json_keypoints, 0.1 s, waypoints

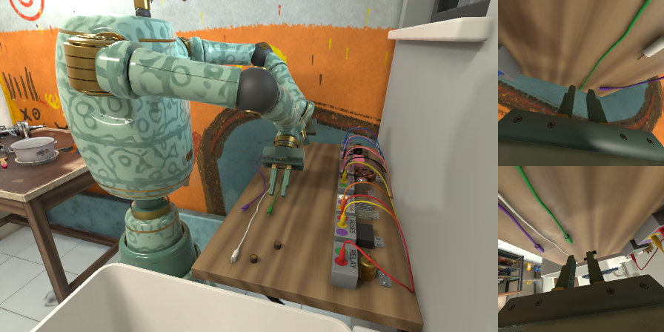R 425 -130 61, -13 -70 -70, 97 -22 5, 22. L 515 327 59, 9 68 -72, -100 9 -4, 22. Base. Camera 415 -810 433, -9 91 -40, 100 10 0
{"right": {"points": [440.5, -45.8, 145.4, 405.0, -125.2, 60.1, 445.4, -134.6, 62.1]}, "left": {"points": [504.4, 244.8, 145.8, 494.1, 328.7, 58.1, 536.1, 325.0, 59.8]}, "base": [0.0, 0.0, 0.000]}

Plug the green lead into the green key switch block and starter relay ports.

{"right": {"points": [430.0, -14.4, 122.7, 394.6, -99.2, 42.9, 435.6, -106.0, 42.6]}, "left": {"points": [500.1, 305.1, 123.9, 490.9, 393.6, 40.7, 532.8, 388.7, 41.6]}, "base": [0.1, 0.1, 0.000]}
